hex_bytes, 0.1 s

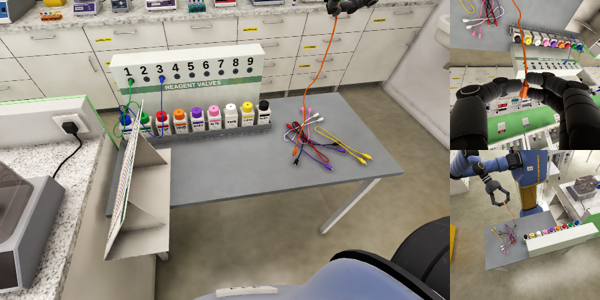R 274 186 614, -42 79 44, -90 -27 -36, 5, tips 0 -16 158, 15 10 160, -15 14 160. Base. Camera 1508, 0 77 64, 100 1 0

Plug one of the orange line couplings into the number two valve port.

80E9138488087F97FEFFF800800800800800800800800800800800800
